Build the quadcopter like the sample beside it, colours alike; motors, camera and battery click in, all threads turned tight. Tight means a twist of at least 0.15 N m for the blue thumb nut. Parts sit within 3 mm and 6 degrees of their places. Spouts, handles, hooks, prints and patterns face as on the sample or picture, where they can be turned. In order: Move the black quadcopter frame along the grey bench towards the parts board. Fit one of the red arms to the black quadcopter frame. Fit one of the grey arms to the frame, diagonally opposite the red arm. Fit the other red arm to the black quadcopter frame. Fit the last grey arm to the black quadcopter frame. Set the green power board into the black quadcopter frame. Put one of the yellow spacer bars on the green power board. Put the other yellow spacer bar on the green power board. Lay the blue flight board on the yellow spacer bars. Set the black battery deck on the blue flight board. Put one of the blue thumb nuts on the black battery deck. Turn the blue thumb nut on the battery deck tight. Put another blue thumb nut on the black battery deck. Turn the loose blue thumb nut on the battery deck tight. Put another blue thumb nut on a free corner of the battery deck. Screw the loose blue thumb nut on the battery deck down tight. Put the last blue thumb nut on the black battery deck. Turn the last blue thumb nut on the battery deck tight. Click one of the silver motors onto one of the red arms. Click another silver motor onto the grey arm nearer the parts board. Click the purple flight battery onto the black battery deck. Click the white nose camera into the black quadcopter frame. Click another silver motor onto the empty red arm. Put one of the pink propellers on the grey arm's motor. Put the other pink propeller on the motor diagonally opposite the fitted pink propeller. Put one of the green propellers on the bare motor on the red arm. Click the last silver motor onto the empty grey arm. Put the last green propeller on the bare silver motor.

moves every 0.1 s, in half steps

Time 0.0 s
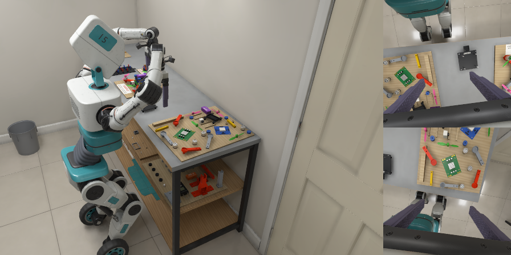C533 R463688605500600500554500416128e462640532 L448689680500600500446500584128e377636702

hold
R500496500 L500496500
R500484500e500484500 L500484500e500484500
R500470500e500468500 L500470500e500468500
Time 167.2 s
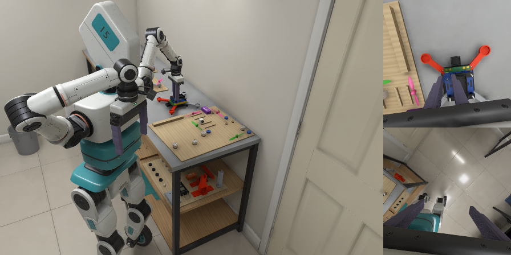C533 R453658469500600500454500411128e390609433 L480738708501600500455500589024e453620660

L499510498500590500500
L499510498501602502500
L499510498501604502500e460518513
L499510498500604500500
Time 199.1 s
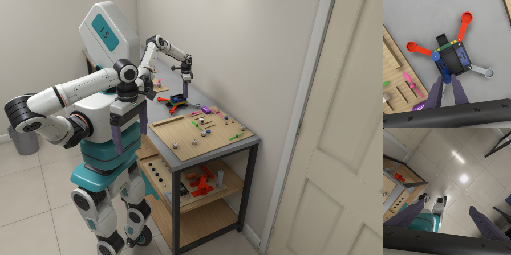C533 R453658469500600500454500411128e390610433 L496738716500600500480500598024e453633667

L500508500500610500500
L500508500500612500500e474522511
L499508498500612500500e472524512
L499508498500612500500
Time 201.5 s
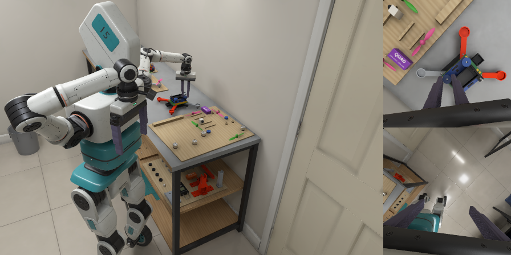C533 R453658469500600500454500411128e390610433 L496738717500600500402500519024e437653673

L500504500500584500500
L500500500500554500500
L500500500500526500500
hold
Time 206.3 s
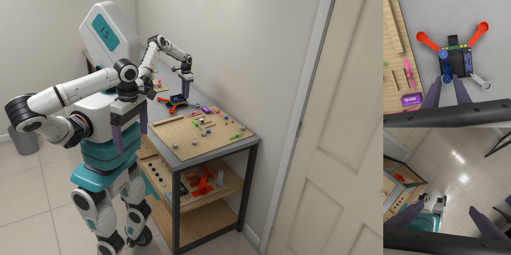C533 R453658469500600500454500411128e390610433 L495738717500600500451500587032e455632666

L500500500500502500468
hold
hold
hold
hold
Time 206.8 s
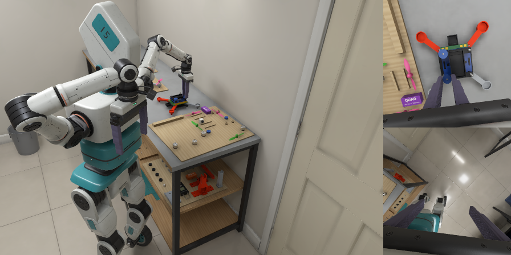C533 R453658469500600500454500411128e390610433 L496738717500600500452500587024e455632666

hold
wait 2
L500504500500516500500
L500508500500538500500e487510506
L500508500500570500500e481514508
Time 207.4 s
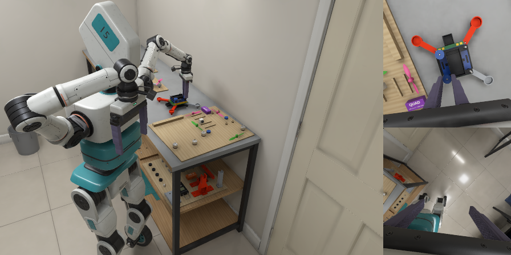C533 R453658469500600500454500411128e390609433 L496738717500600500463500593024e454633667

L500508500500596500500e477516509
L500508500500608500500e475518510
L500508500500612500500e477518509
L500508500502614499500e477518509
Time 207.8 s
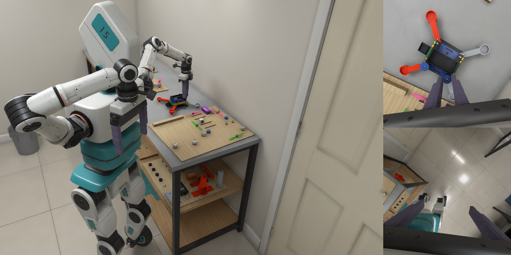C533 R453658469500600500454500411128e390610433 L496738717500600500547500588024e449636669

L500508500502614499500e477520509
L500508500500612500500e478520508
L500508500500612500500e481522508
L500508500500614500500
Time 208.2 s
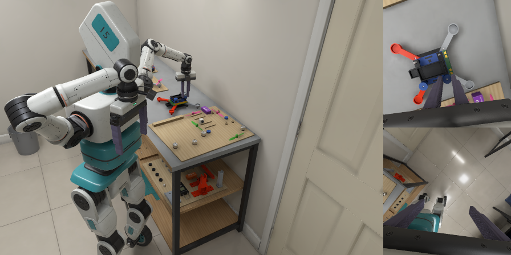C533 R453658469500600500454500411128e390610433 L496738717500600500597500524024e445640670

L500508500500614500500
L500508500500612500500
L500508500500612500500
L500508500500614500500e485522506
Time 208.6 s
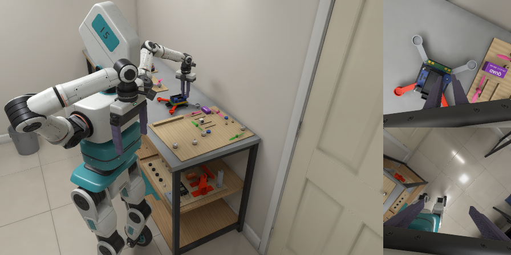C533 R453658469500600500454500411128e390610433 L496738717500600500588500453024e442643671

L500508500500614500500e485524506
L500508500500612500500e486522505
L500508500500612500500
L500508500500612500500
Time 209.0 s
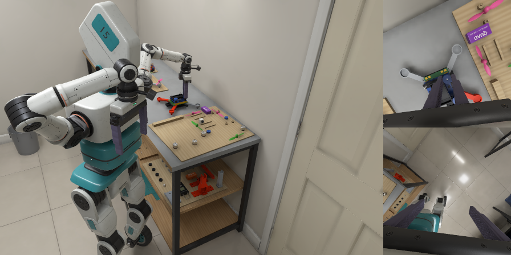C533 R453658469500600500454500411128e390610433 L495738717500600500514500401024e439647672

L500508500500614500500
L500508500500614500500
L500508500500612500500e492518503
L500508500500612500500e489522502
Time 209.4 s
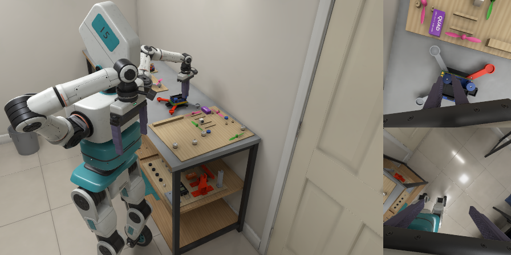C533 R453658469500600500454500411128e390610433 L495738717500600500436500423024e438650673

L500508500500614500500e492520503
L500508500500614500500e494516502
L500508500500612500500e497514502
L500508500500612500500e493514500
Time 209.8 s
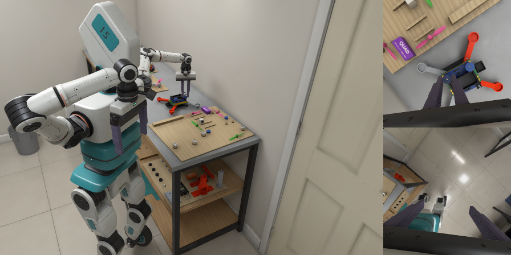C533 R453658469500600500454500411128e390610433 L496738717500600500400500497024e437653673

L500508500500608500500
L500504500500584500500
L500502500500554500500
L500500500500526500500
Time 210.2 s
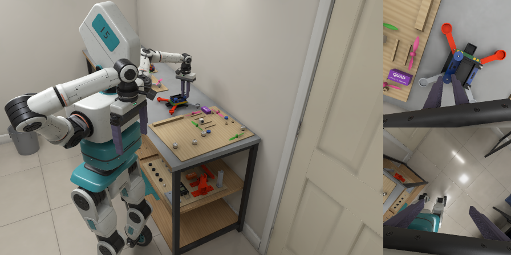C533 R453658469500600500454500411128e390610433 L496738717500600500412500548024e436655673

hold
L500500500500502500500
hold
L500500500500500500510
L500500500500500500508
hold
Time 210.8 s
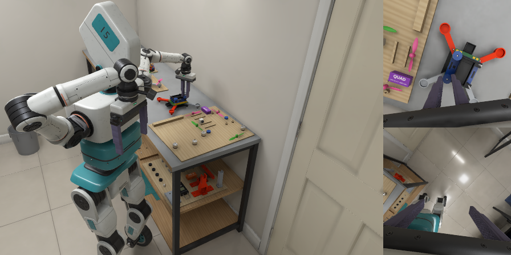C533 R453658469500600500454500411128e390610433 L496738717500600500413500549024e436655673

hold
hold
hold
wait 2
L500500500500454500500
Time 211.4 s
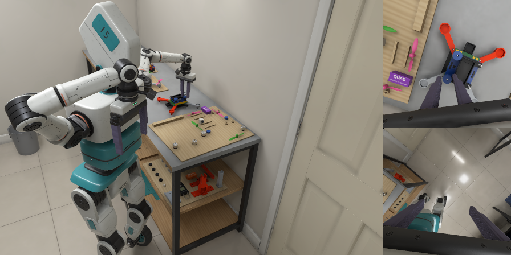C533 R453658469500600500454500411128e390610433 L496738717500600500411500546032e436655673

L500498500500408500500e499494498
L500498500500392500500
L500498500500392500500
L500500500500392500500
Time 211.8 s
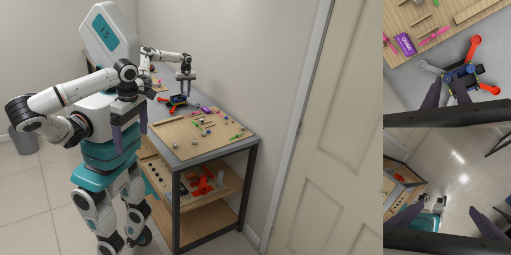C533 R453658469500600500454500411128e390610433 L495737717500600500405500468032e437652673

L500500500500390500500e502494499
L500500500500390500500
L502500499500390500500
L500502500500392500500
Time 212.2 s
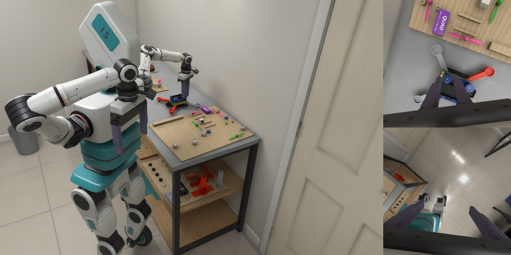C533 R453658469500600500454500411128e390610433 L496738716500600500459500409032e438650673

L500500500500392500500
L500500500500390500500e503490498
L500500500500390500500
L500500500500392500500
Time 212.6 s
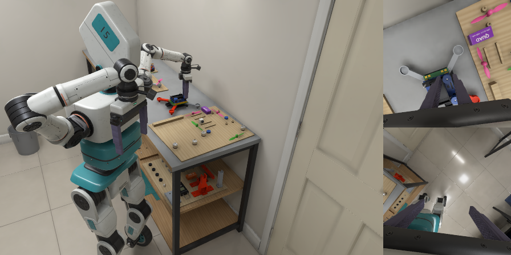C533 R453658469500600500454500411128e390610433 L496738716500600500530500405032e440647672

L500500500502392499500
L500500500500390500500
L498500501500390500500e508488497
L500500500500390500500
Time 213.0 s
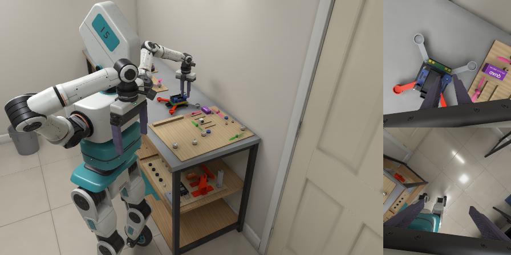C533 R453658469500600500454500411128e390610433 L496738717500600500590500457032e442643671

L500500500500392500500
L500500500500392500500
L500500500500390500500e513484494
L499500498500390500500
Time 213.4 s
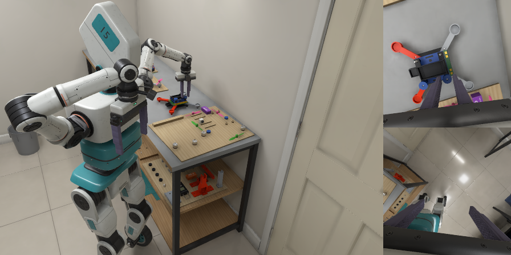C533 R453658469500600500454500411128e390610433 L495738717500600500593500537032e445640670

L500500500500392500500
L500500500500392500500
L502500499500392500500e518486495
L500500500500392500500
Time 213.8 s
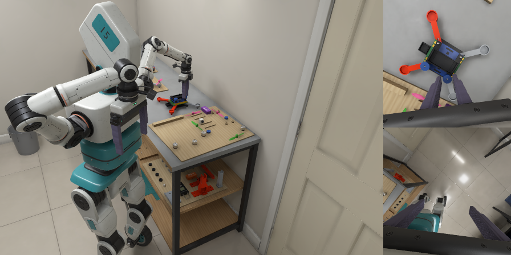C533 R453658469500600500454500411128e390610433 L496738716500600500527500596032e449636669

L500500500500390500500
L500502500500390500500
L502502499500398500500e520490494
L500502500500438500500
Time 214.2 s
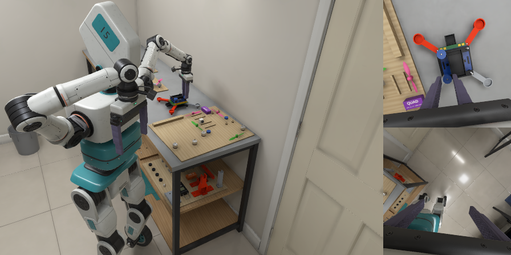C533 R453658469500600500454500411128e390610433 L496738716500600500453500588032e454632667

L500500500499478498500
hold
hold
L498500501500502500468
hold
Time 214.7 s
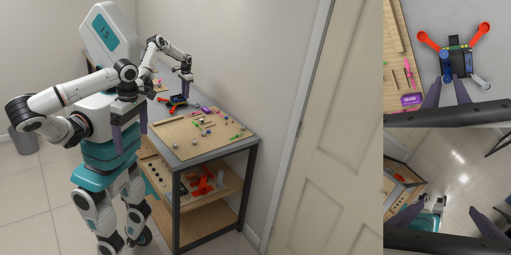C533 R453658469500600500454500411128e390610433 L496738716501600500450500586032e454632667

hold
hold
hold
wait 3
L500502500500516500500
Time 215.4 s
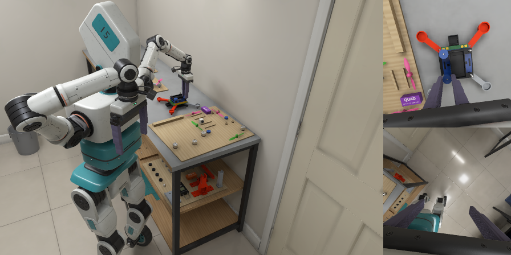C533 R453658469500600500454500411128e390610433 L495738716501600500451500587024e454632667

L500506500501538502500
L501506502501568502500
L501506502500596500500
L501508502500610500500
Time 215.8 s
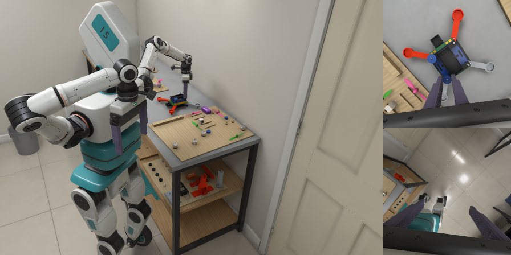C533 R453658469500600500454500411128e390610433 L495738717500600500506500600024e452634668

L501508502500612500500e477520509
L501508502500612500500e472524509
L501508502500612500500
L501508502502612499500
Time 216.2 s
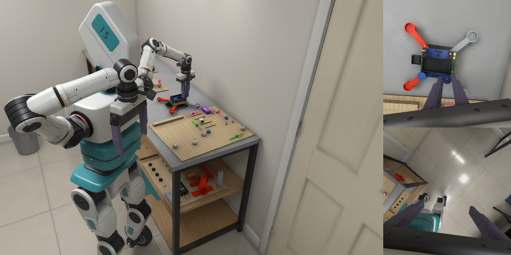C533 R453658469500600500454500411128e390610433 L495738717500600500578500563024e447639670

L501508502502612499500
L501508502500614500500
L501508502500614500500e480524506
L503508501500612500500e480526506
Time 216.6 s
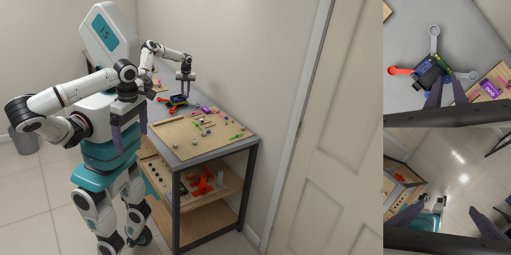C533 R453658469500600500454500411128e390610433 L496738717500600500599500484024e444642671

L501506502500612500500
L501508502500612500500
L501508502500612500500
L500508500500612500500
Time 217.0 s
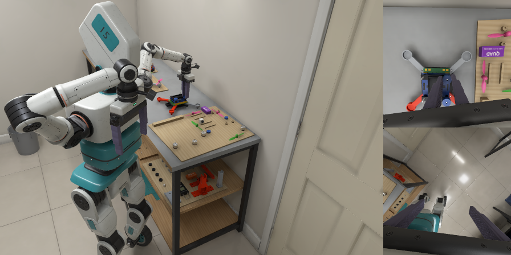C533 R453658469500600500454500411128e390610433 L496738717500600500554500416024e441646672

L500506500500612500500e486522505
L500506500500614500500
L500508500500614500500
L500506500500612500500
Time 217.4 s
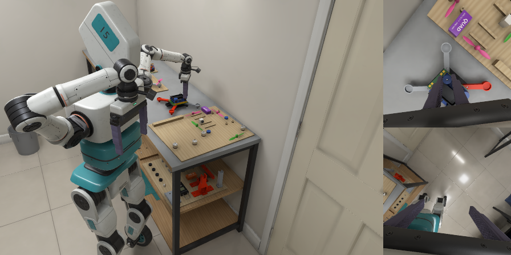C533 R453658469500600500454500411128e390610433 L496738716500600500484500401024e439649673

L500506500500612500500
L500506500500612500500e492518503
L500506500500612500500
L500506500500612500500
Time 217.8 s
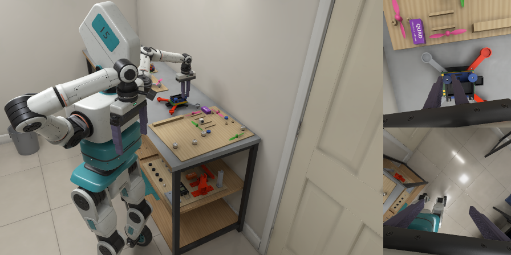C533 R453658469500600500454500411128e390610433 L496738716500600500416500445024e437652673

L500506500500614500500
L500506500500614500500e494516502
L500506500500608500500
L500504500500582500500
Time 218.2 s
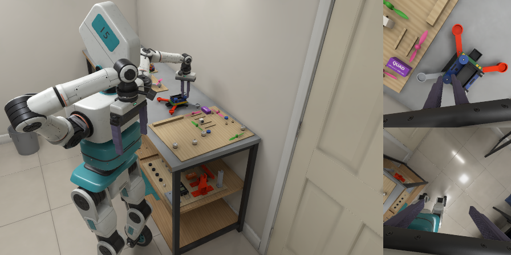C533 R453658469500600500454500411128e390610433 L495738716500600500403500525024e436654673

L500500500500552500500
L500500500500526500500
hold
L500500500500502500500
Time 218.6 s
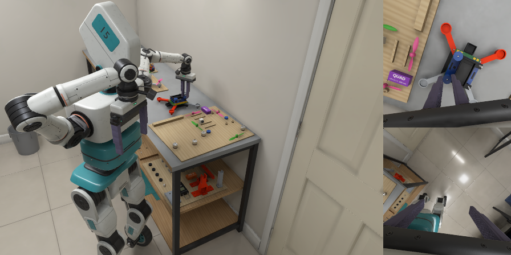C533 R453658469500600500454500411128e390610433 L495738716500600500412500548024e436655673

hold
L500500500500500500510
L500500500500500500508
hold
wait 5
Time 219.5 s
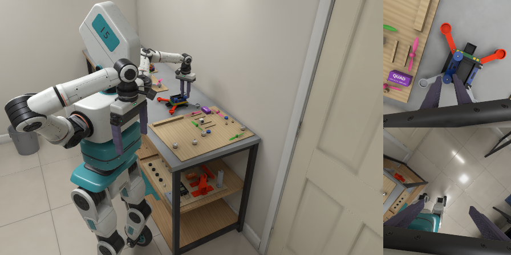C533 R453658469500600500454500411128e390610433 L495738716500600500412500548032e436655673

L501498502500454500500e500502500
L501496502500408500500
L500498500500392500500
L500500500500392500500
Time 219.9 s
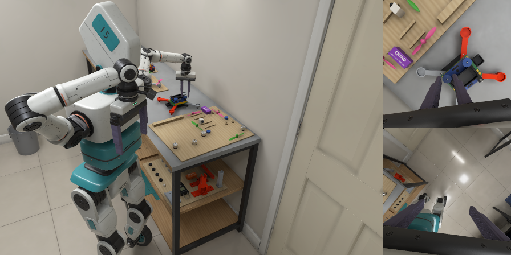C533 R453658469500600500454500411128e390610433 L495738717500600500400500496032e436653673

L500500500500392500500e504492499
L500500500500390500500
L502500499499390498500
L500500500500390500500
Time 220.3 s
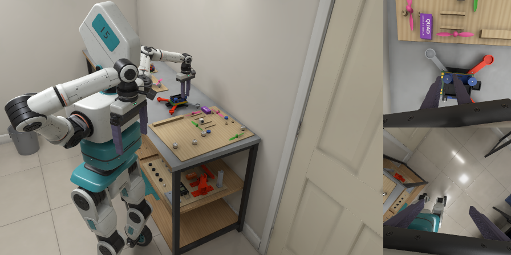C533 R453658469500600500454500411128e390610433 L496738717500600500435500424032e438651673

L500500500500392500500e504492499
L500500500500392500500
L498500501500390500500
L500500500500390500500
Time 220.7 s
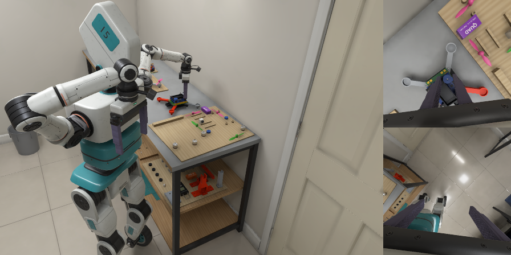C533 R453658469500600500454500411128e390610433 L496738717500600500512500401032e439648672

L500500500500392500500e505488497
L500500500500392500500
L500500500500390500500
L500500500500390500500
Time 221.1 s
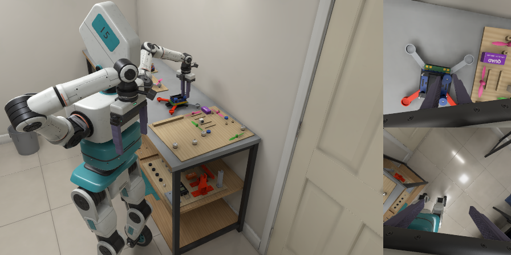C533 R453658469500600500454500411128e390610433 L496738717500600500581500441032e441644672

L500500500500392500500e508488497
L500500500500392500500
L500500500500390500500
L500500500500390500500
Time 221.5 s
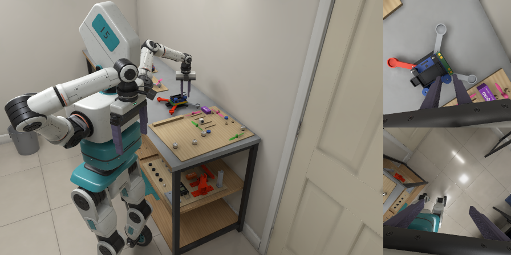C533 R453658469500600500454500411128e390610433 L496738717500600500598500519032e444641671

L500500500500392500500
L500500500500392500500e513484494
L499500498500390500500
L500500500500390500500
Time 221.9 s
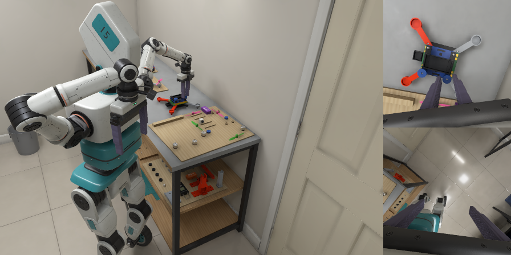C533 R453658469500600500454500411128e390610433 L496738717500600500561500579032e447637669

L500500500498392501500
L502500499500392500500e520488494
L500502500500392500500
L500502500500398500500
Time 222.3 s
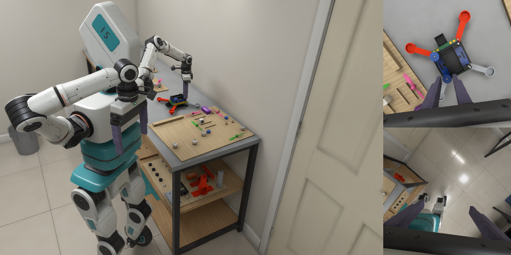C533 R453658469500600500454500411128e390610433 L496738716500600500484500599032e452633667

L500502500500436500500
L500500500500478500500
L500500500
hold
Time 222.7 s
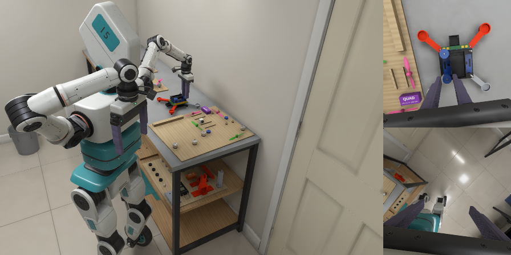C533 R453658469500600500454500411128e390610433 L496738717500600500448500585032e455632666

L500500500500500500468
hold
hold
hold
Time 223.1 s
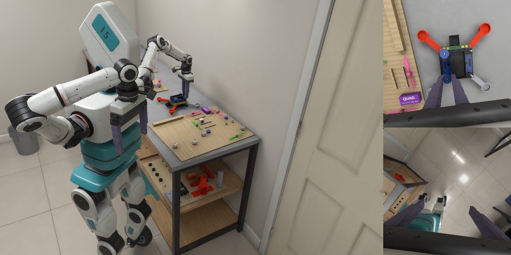C533 R453658469500600500454500411128e390610433 L496738717500600500448500585024e455632666

hold
hold
L500504500500518500500
L500508500500538500500
L500510500500566500500e482516510
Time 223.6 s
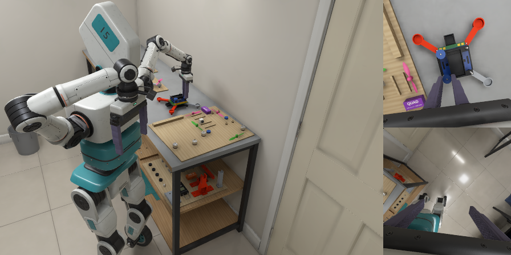C533 R453658469500600500454500411128e390610433 L496738717500600500465500594024e454633667

L500510500500590500500e475520513
L500510500500600500500
L500510500500604500500
L500510500500604500500
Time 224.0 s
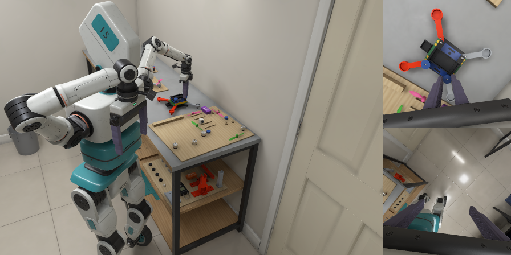C533 R453658469500600500454500411128e390610433 L496738717500600500538500593024e449636669

L500510500500604500500
L501510502500604500500e481522508
L501510502500602500500e481524508
L501510502500590500500e486522507
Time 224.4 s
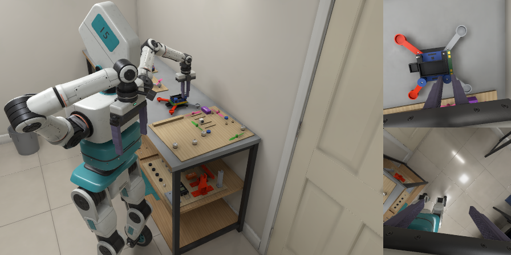C533 R453658469500600500454500411128e390610433 L496738716500600500590500543024e445640670

L501510502500574500500
L501510502500560500500
L501510502500548500500
L501510502500540500500
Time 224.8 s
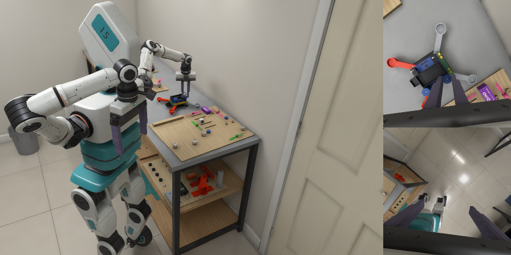C533 R453658469500600500454500411128e390610433 L496738716500600500600500505024e444642671

L501510502500532500500
L501510502500520500500
hold
hold
L500506500
